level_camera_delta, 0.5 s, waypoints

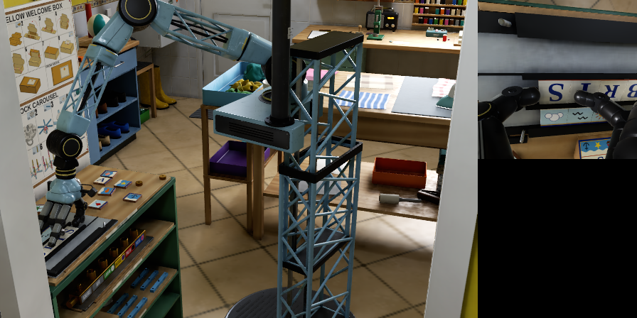R -540 947 1644, -5 99 -12, -34 -13 -93, 49, tips 0 -37 159, 30 125 157, 0 35 160, -30 124 157. Base. Camera 978, 0 40 92, 100 1 0

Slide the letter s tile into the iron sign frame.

R500484500500501501499t500500500i500500500m500500500r500499501 B500500500
